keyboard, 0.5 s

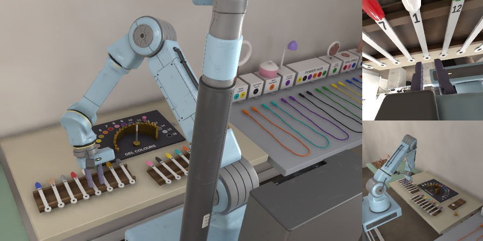R -193 825 868, 23 91 -35, 84 0 54, 22. Base. Camera 1679, 5 56 83, 100 -8 0

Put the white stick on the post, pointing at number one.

> d2 f6 s3
